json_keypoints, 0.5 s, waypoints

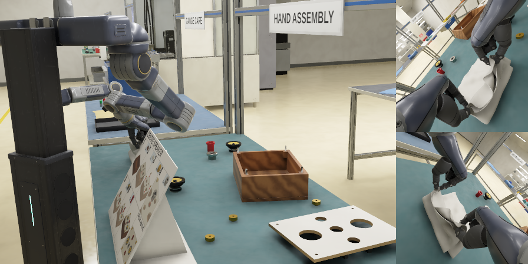R 422 57 910, 0 1 -100, 97 -23 0, 0, tips 24 49 120, 22 64 127, 6 45 63, -10 43 56, -22 42 51. L 541 146 912, 0 0 -100, -29 96 0, 2, tips 15 -24 124, 19 -37 120, 6 -45 63, -10 -43 56, -22 -42 51. Base. Camera -1011 -1096 1412, 83 50 -24, 51 -86 -4
{"right": {"points": [422.1, 56.2, 1030.3, 412.1, 59.3, 910.4, 431.5, 54.7, 910.3], "thumb": [24.4, 49.3, 120.1], "index": [22.0, 64.0, 127.4], "middle": [6.5, 44.7, 62.9], "ring": [-10.4, 43.2, 56.1], "little": [-22.0, 42.0, 51.1]}, "left": {"points": [541.4, 145.7, 1032.5, 538.2, 156.3, 912.5, 544.5, 135.5, 912.5], "thumb": [14.8, -24.5, 123.9], "index": [19.1, -37.1, 120.2], "middle": [6.3, -45.1, 62.5], "ring": [-10.1, -42.7, 55.8], "little": [-22.0, -42.0, 50.8]}, "base": [0.0, 0.0, 0.000]}

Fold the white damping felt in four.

{"right": {"points": [464.1, 8.7, 1004.4, 454.1, 11.6, 884.4, 473.5, 6.9, 884.4], "thumb": [25.0, 56.9, 116.5], "index": [20.9, 55.6, 125.5], "middle": [6.5, 44.6, 62.8], "ring": [-10.7, 42.7, 55.8], "little": [-21.4, 41.3, 51.3]}, "left": {"points": [602.4, 93.1, 1005.9, 598.7, 102.4, 885.9, 606.1, 83.9, 885.9], "thumb": [17.1, -42.2, 119.0], "index": [21.1, -28.2, 115.2]}}
